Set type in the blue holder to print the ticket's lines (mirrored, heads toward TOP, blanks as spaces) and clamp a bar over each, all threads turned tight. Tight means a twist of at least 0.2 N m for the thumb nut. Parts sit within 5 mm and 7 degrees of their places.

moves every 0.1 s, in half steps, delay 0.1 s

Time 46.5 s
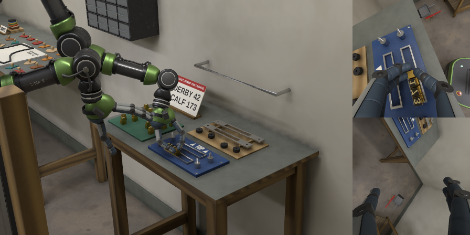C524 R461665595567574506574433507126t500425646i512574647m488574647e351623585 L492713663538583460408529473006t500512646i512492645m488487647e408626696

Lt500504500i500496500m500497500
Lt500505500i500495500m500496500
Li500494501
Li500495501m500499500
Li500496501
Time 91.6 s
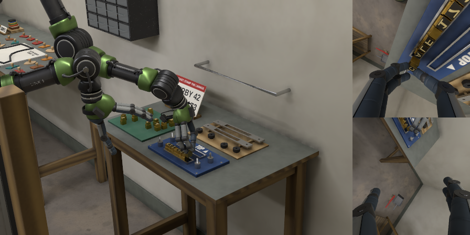C524 R461665595567574506574433507126t500425646i512574647m488574647e351623585 L504707650519593467548521585006t500513645i512487646m488492645e409625685

L497510503
L495508504
L495508506
L495508506
L495508504
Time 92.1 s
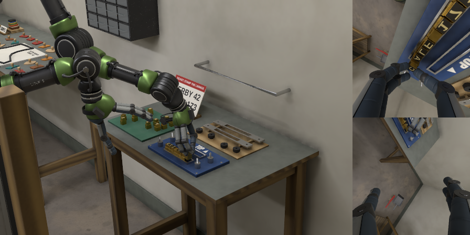C524 R461665595567574506574433507126t500425646i512574647m488574647e351623585 L504709650519593467548521585006t500513645i512487646m488492645e410625685

L497508503
L498508501
L498510501
L498510501
L498508501
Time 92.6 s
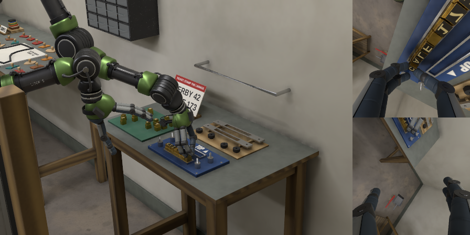C524 R461665595567574506574433507126t500425646i512574647m488574647e351623585 L503711650518593467547521585006t500513645i512487646m488492645e410624685

hold
hold
hold
hold
Lt500498500i500504499
Lt500499500i500501500
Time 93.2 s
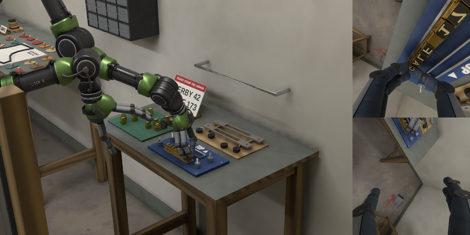C524 R461665595567574506574433507126t500425646i512574647m488574647e351623585 L503713650519593467547521585006t500513645i512487646m488492645e411624684

Lt500501500i500498500m500498500
Lt500503500i500497500m500497500
Lt500504499i500497499m500496500
hold
Lt500502500i500499500m500496501
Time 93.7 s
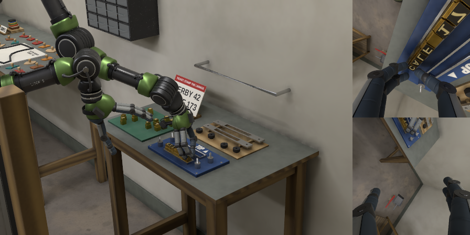C524 R461665595567574506574433507126t500425646i512574647m488574647e351623585 L503712650519593467547521585012t500516645i512484646m488489645e411624684

Lm500496501
Lt500501501m500496501
L498496501m500497501
L497484503
L495466506501496502500
L484456523506486507500
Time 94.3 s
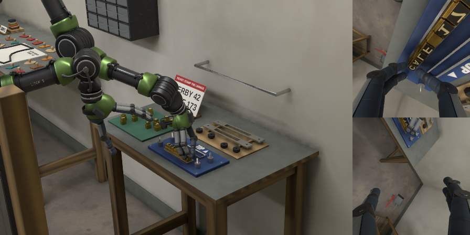C524 R461665595567574506574433507126t500425646i512574647m488574647e351623585 L503712650519593467547521585017t500518645i512483647m488484646e410624684

L466454549512468513500
L449464575518448520500
L439474592520430526500
L436486602520418532500
L435492608514406535500
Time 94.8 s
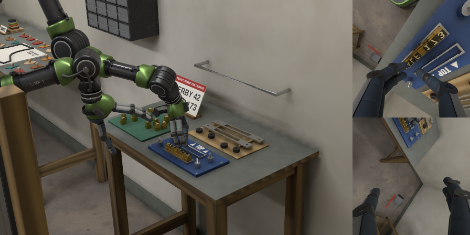C524 R461665595567574506574433507126t500425646i512574647m488574647e351623585 L497705660517596478525517595017t500518646i512483647m488484646e406626687

L438494609509400537500
L439494613500394537500
L438494616490392532500
L435496621479390523500
L432498624472392510500
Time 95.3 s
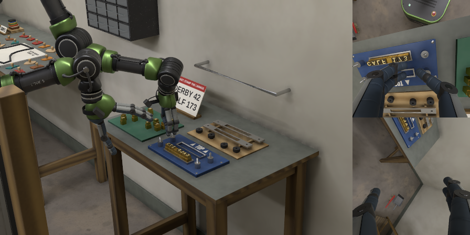C524 R461665595567574506574433507126t500425646i512574647m488574647e351623585 L485704682504599489457512590017t500518646i512483647m488484646e409626691

L430498624464396498500
L428498625460400493500
L426498625459404489500
L431504622460414493500
L436512616462424497500
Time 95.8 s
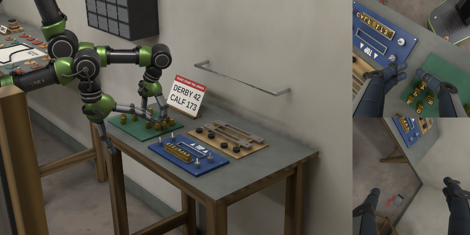C524 R461665595567574506574433507126t500425646i512574647m488574647e351623585 L472703706516594471410527536017t500518646i512483647m488484646e395630702

L450520594466442504500
L468528563470462511500
L487526533479478512500
L496518514486490510500
hold
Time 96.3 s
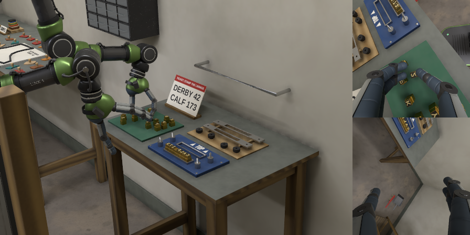C524 R461665595567574506574433507126t500425646i512574647m488574647e351623585 L464707723528587459404527493017t500518646i512483647m488484646e392630707

hold
hold
hold
hold
hold
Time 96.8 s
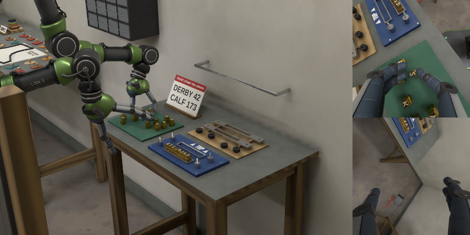C524 R461665595567574506574433507126t500425646i512574647m488574647e351623585 L463708723526586457404525491017t500518646i512483647m488484646e394629708

hold
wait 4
L497500497
hold
hold
L498498499
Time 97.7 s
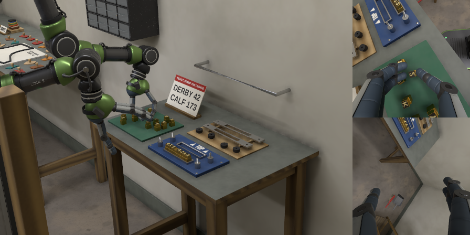C524 R461665595567574506574433507126t500425646i512574647m488574647e351623585 L463708723526586457404525491017t500518646i512483647m488484646e394629708

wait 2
L498508501
L497518503
L497526503
L497528503t500496500i500504500m500504500
L498524501t500495500i500505500
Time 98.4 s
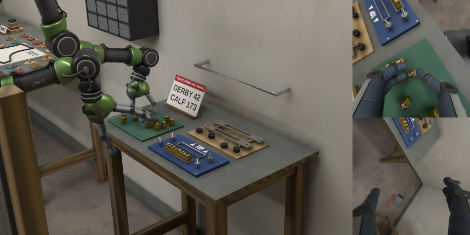C524 R461665595567574506574433507126t500425646i512574647m488574647e351623585 L463712723526586457404525491016t500517646i512484647m488484646e395629709

L498516501502498499500t500495500i500505500m500505500
L498508499t500499500i500501500m500501500
Lt500497499i500502499m500502499
Lt500495497i500503498m500504498
hold
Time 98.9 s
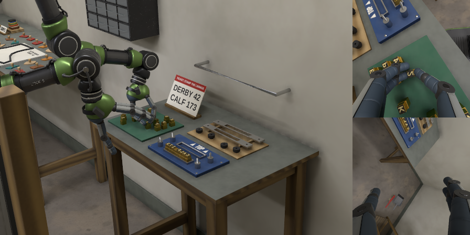C524 R461665595567574506574433507126t500425646i512574647m488574647e351623585 L463714723527586457404525490009t500513645i512488646m488486647e396629709

Lt500495498i500503499m500506498
hold
L498496501
L498476499501500498500t500497499
L498452494505498494500
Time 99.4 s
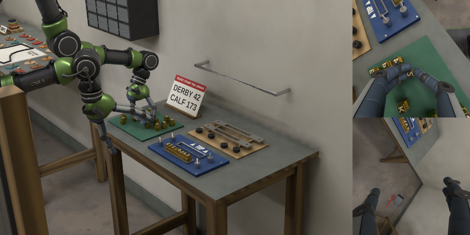C524 R461665595567574506574433507126t500425646i512574647m488574647e351623585 L463713724527586458404525490006t500512644i512492645m488486646e395629709

L508432477509496487500
L520424453512492482500
L544440423509490489500
L567460402506488498500
L584480388501488510500
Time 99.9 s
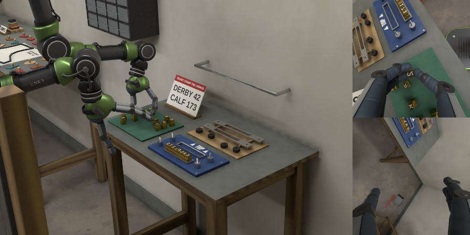C524 R461665595567574506574433507126t500425646i512574647m488574647e351623585 L469702714535587465406532487006t500512644i512492645m488486646e388631703

L593490384500488515500
L595496381501488516500
L594498379504488513500
L590500378505490511500
L581504385504490507500
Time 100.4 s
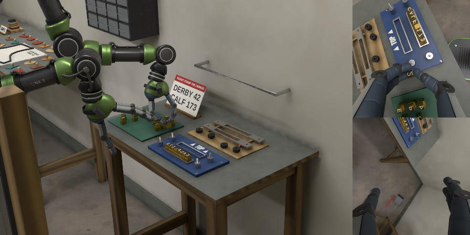C524 R461665595567574506574433507126t500425646i512574647m488574647e351623585 L488701691529591469405523480006t500512644i512492645m488486646e405627702

L562514411503492503500
L539522441
L518520470
hold
hold
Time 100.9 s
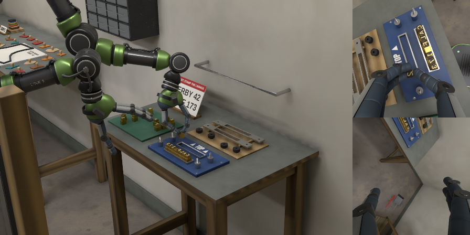C524 R461665595567574506574433507126t500425646i512574647m488574647e351623585 L496704679528592472405522477006t500512644i512492645m488486646e414624699

hold
L498498501
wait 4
L499498502
Lm500507497
hold
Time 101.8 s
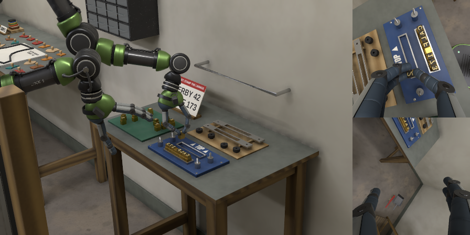C524 R461665595567574506574433507126t500425646i512574647m488574647e351623585 L496705679528592471405522477006t500512644i512492645m488486646e415624699

hold
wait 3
L498500501
L497502503502498499500
L495506504
L495510504
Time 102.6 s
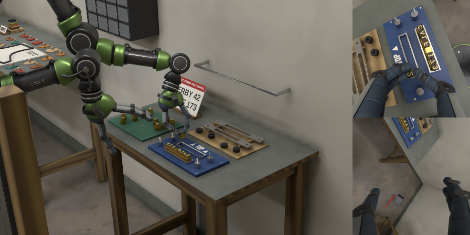C524 R461665595567574506574433507126t500425646i512574647m488574647e351623585 L496705680528592472405522477006t500512645i512492645m488487646e415624699

L496512501
L498514501
L498514501
L498514501
L498514501
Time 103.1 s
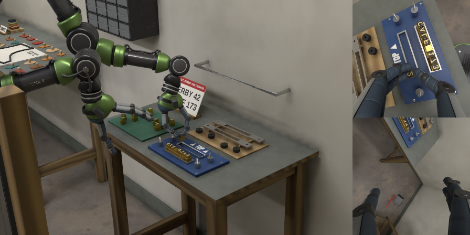C524 R461665595567574506574433507126t500425646i512574647m488574647e351623585 L496707680529592472405522476006t500512645i512492645m488487646e415623699

L498512501
L498512501
L498514501
L499512502
L495512504
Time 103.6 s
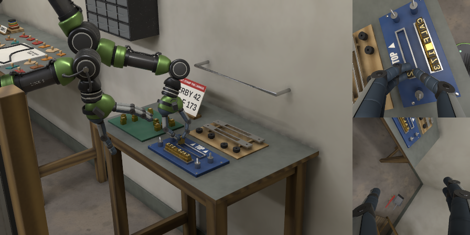C524 R461665595567574506574433507126t500425646i512574647m488574647e351623585 L496711680529592472405522476006t500512645i512492645m488487646e417623699

L493510506
L493508504
L495506504t500498500m500504499
L496500501t500499500m500501500
Lt500501500i500498500m500499500
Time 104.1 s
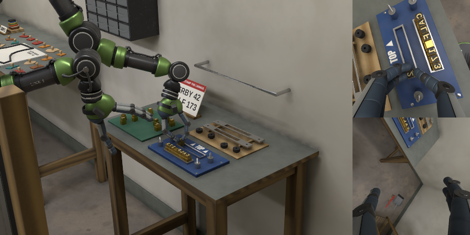C524 R461665595567574506574433507126t500425646i512574647m488574647e351623585 L495713681529592472405522476006t500512645i512492645m488487646e417623699

Lt500503500i500497500m500497500
Li500497500
hold
Lt500502500i500496501
Li500495501
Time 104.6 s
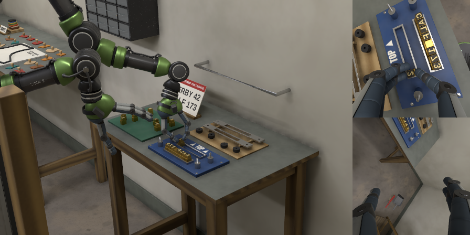C524 R461665595567574506574433507126t500425646i512574647m488574647e351623585 L495712681529592472405522476012t500516645i512489645m488484646e417623699

Lt500502500
L498488501500498500500i500497501
L498468501500496500500i500498501
L493452512498486501500
L480450533495464504500
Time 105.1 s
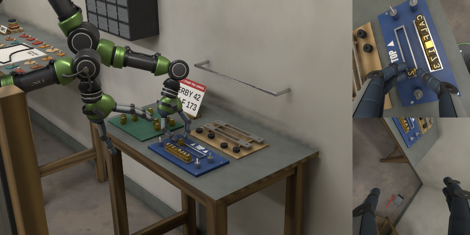C524 R461665595567574506574433507126t500425646i512574647m488574647e351623585 L495710681529592473406522475017t500518645i512484646m488484646e416623699

L465460558491438505500
L452472578488412503500
L445484591488394501500
L442492594491384498500
L441496592495378497500
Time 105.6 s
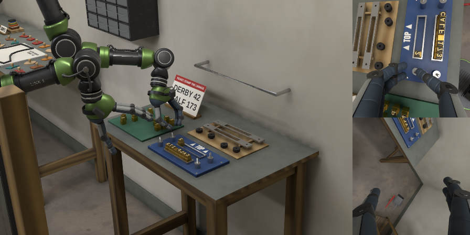C524 R461665595567574506574433507126t500425646i512574647m488574647e351623585 L488704696539591487434518427017t500518645i512484647m488484646e394630702

L439498592500376494500
L439502591505380490500
L440508588509388489500
L447516576511408488500
L463526552510434491500
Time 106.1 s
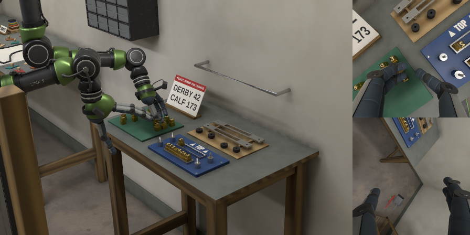C524 R461665595567574506574433507126t500425646i512574647m488574647e351623585 L476705714541589522506522403017t500518645i512484647m488484646e372631697

L479528529509460493500
L491520513505478496500
hold
hold
hold
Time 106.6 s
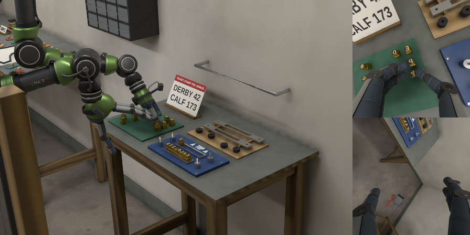C524 R461665595567574506574433507126t500425646i512574647m488574647e351623585 L474708718538587532524525406017t500518645i512484647m488484646e368631696

hold
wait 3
L499508498
L498518499
L498526499
L498528499t500497500i500504500m500504500
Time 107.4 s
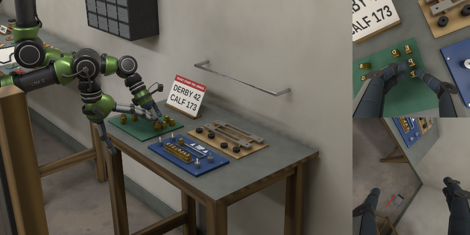C524 R461665595567574506574433507126t500425646i512574647m488574647e351623585 L474710718538587533524525406017t500518645i512484647m488484646e369631696

L498524499t500496500i500505500
L499516498t500496500i500505500m500505500
Lt500496500i500505500m500505500
L500504500t500499500i500501500m500501500
Lt500497498i500502499m500503498
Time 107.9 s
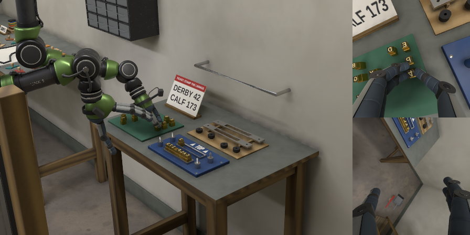C524 R461665595567574506574433507126t500425646i512574647m488574647e351623585 L474714718538587533524525406009t500514645i512489647m488487647e370631697

Lt500495498i500502499m500504498
Lt500494498i500503499m500506498
hold
L498500501t500496499m500507498
L498496501
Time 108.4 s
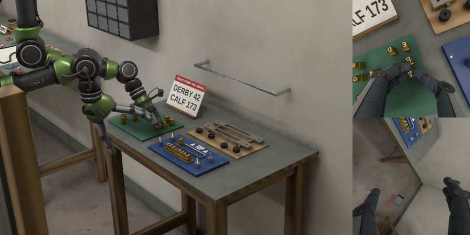C524 R461665595567574506574433507126t500425646i512574647m488574647e351623585 L474714718538587533524525406006t500512645i512492645m488487647e370631697

L496492499t500497499i500501500
L490494495
L485496490
L485500490
L488502493
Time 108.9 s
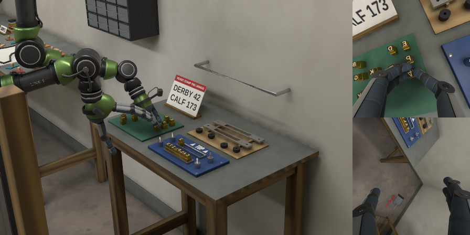C524 R461665595567574506574433507126t500425646i512574647m488574647e351623585 L472713717538587533524525406005t500513645i512493645m488487647e368631696

hold
L498502499t500497499m500505498
Lt500499500m500502500
Lt500501500i500499500m500499500
Lt500502500i500497500m500498500
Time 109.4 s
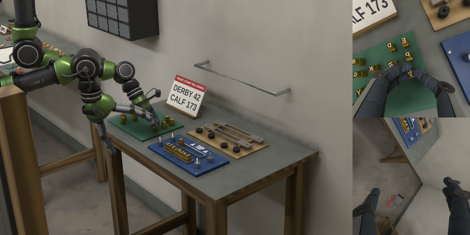C524 R461665595567574506574433507126t500425646i512574647m488574647e351623585 L471714717538587533525525406006t500513645i512493645m488487647e367631696

Lt500504500i500496500m500497500
Li500496500m500497500
Li500495500
Li500495501
Lt500501500i500495501
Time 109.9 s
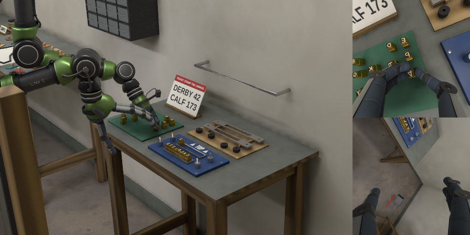C524 R461665595567574506574433507126t500425646i512574647m488574647e351623585 L471714717538587533524525406014t500517645i512488645m488483647e367631696

hold
hold
L498480501500502500500
L498464501499504504500
L499456502495512518500
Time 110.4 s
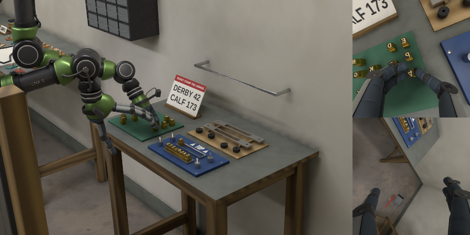C524 R461665595567574506574433507126t500425646i512574647m488574647e351623585 L471713717538587532524525406017t500518645i512484646m488483647e367631696

L499460504491522534500
L500466506491536557500
L495472506494546574500
L495482504502554587500
L494490502512556592500
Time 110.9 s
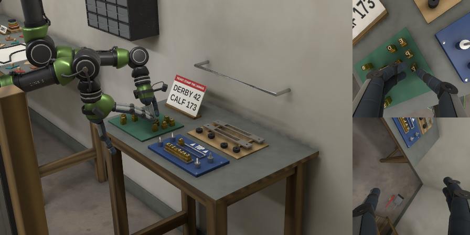C524 R461665595567574506574433507126t500425646i512574647m488574647e351623585 L471706717516596523497524403017t500518645i512484646m488483647e378632699

L498500499521554586500
L501508496528548575500
L502512493524538555500
L502512493519526536500
L499508496512514519500
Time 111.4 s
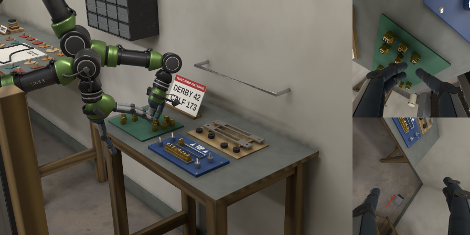C524 R461665595567574506574433507126t500425646i512574647m488574647e351623585 L470708717475589539453524415017t500518645i512484646m488483647e411625702

hold
L498502499
hold
L500500500
hold
hold
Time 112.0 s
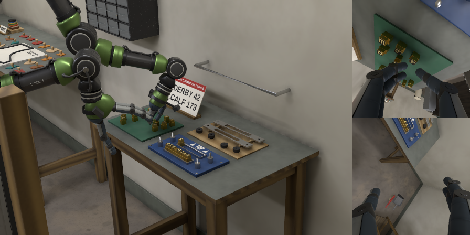C524 R461665595567574506574433507126t500425646i512574647m488574647e351623585 L470709717473587542449525417017t500518645i512484646m488483647e414624701

hold
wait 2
L496508501500504500500
L497518503500508500500
L497524505
L499526502500506500500t500497500i500503500m500506499
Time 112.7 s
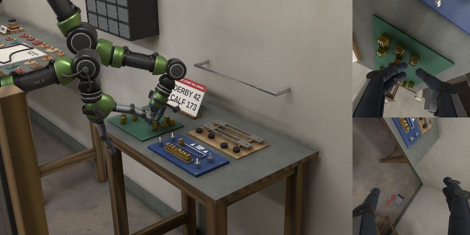C524 R461665595567574506574433507126t500425646i512574647m488574647e351623585 L470711717474587543447525419017t500518645i512484646m488483647e415624701

L498522501t500496500i500504500
L498514501t500496500m500506499
L498506501t500496500i500504500m500504500
L498502501t500499500i500500501m500500501
Lt500497499i500502499m500501499
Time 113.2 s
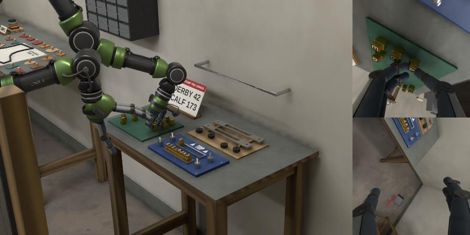C524 R461665595567574506574433507126t500425646i512574647m488574647e351623585 L470714717475586543446525420009t500514645i512487647m488489646e416623701

Lt500496498i500504498m500503498
hold
Lt500495498i500506498m500503499
L498494501
L498472501t500496499
